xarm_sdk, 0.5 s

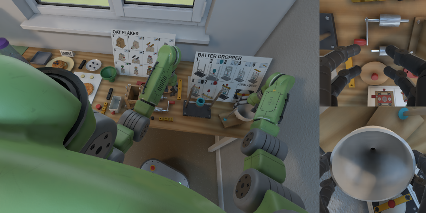R 630 -249 851, 0 0 -100, 18 98 0, 105, tips 19 -61 147, 18 59 147, -18 60 147, -18 -60 147. L 500 196 915, 0 0 -100, -34 94 0, 35, tips 18 26 147, 18 -26 147, -18 -25 147, -18 26 146. Base. Head 27 62. Camera 92 29 1565, 41 21 -88, 46 -89 0
right.set_servo_cartesian([630.0, -249.3, 850.8, -179.8, 0.0, 169.8])
right.set_gripper_position(706)
right.move_thumb(18.6, -61.4, 147.1)
right.move_index(18.4, 59.5, 147.2)
right.move_middle(-18.4, 60.2, 147.2)
right.move_ring(-18.4, -59.7, 147.3)
left.set_servo_cartesian([500.4, 196.3, 914.6, -179.9, 0.1, -160.3])
left.set_gripper_position(237)
left.move_thumb(18.4, 25.5, 146.7)
left.move_index(18.4, -25.6, 146.7)
left.move_middle(-18.4, -25.4, 146.5)
left.move_ring(-18.4, 25.8, 146.4)
base.move(0.0, 0.0, 0.0)
head.move(27.2, 62.0)

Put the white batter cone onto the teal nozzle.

right.set_servo_cartesian([630.8, -246.3, 907.1, -179.9, 0.1, 168.3])
right.set_gripper_position(606)
right.move_thumb(18.4, -50.2, 148.4)
right.move_index(18.4, 42.1, 148.8)
right.move_middle(-18.4, 42.5, 148.9)
right.move_ring(-18.4, -41.8, 148.9)
left.set_servo_cartesian([500.5, 196.3, 914.6, -179.9, 0.1, -160.3])
left.set_gripper_position(239)
left.move_thumb(18.4, 25.8, 146.8)
left.move_index(18.4, -25.6, 146.6)
left.move_middle(-18.4, -25.8, 146.6)
left.move_ring(-18.4, 26.1, 146.5)
